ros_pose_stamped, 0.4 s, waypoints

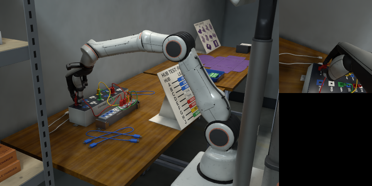R 793 16 991, -2 1 -100, 96 -28 -2, 5, tips 19 46 176, 23 83 178, 9 63 100, -14 58 88, -31 56 80. Base. Camera -224 1035 1560, 50 -79 -36, -84 -54 1
pose: {position: {x: 0.7935, y: 0.0162, z: 0.9907}, orientation: {x: -0.801, y: -0.599, z: 0.002, w: 0.010}}
gripper: {position: 0.0052}
thumb: {thumb_x: 0.0195, thumb_y: 0.0464, thumb_z: 0.1760}
index: {index_x: 0.0225, index_y: 0.0833, index_z: 0.1776}
middle: {middle_x: 0.0087, middle_y: 0.0626, middle_z: 0.1004}
ring: {ring_x: -0.0144, ring_y: 0.0581, ring_z: 0.0879}
little: {little_x: -0.0310, little_y: 0.0564, little_z: 0.0801}
base: {forward: 0.0000, left: 0.0000, turn_left: 0.000}

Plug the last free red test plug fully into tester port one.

pose: {position: {x: 0.7943, y: 0.0170, z: 0.9968}, orientation: {x: -0.748, y: -0.662, z: 0.041, w: -0.030}}
gripper: {position: 0.0040}
thumb: {thumb_x: 0.0196, thumb_y: 0.0483, thumb_z: 0.1755}
index: {index_x: 0.0231, index_y: 0.0840, index_z: 0.1776}
middle: {middle_x: 0.0087, middle_y: 0.0627, middle_z: 0.1000}
ring: {ring_x: -0.0146, ring_y: 0.0577, ring_z: 0.0877}
little: {little_x: -0.0305, little_y: 0.0564, little_z: 0.0802}
